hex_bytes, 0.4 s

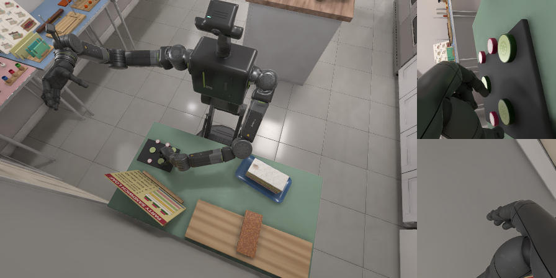R -477 520 410, 66 17 -73, -73 -5 -68, 96, tips 15 -12 123, 21 106 124, 4 106 125, -13 107 122, -28 104 102. L -299 1098 385, -69 70 -16, 23 0 -97, 31, tips 15 -15 125, 15 -78 125, 6 -43 74, -10 -41 65, -22 -40 59. Base. Camera 1993, -2 91 42, 100 2 0

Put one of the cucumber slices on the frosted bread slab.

80080080080080080000080080080080080080080080080080080080080080080085D83C8F8800800800AE3800800800800800800800800800800800800800800800800800800
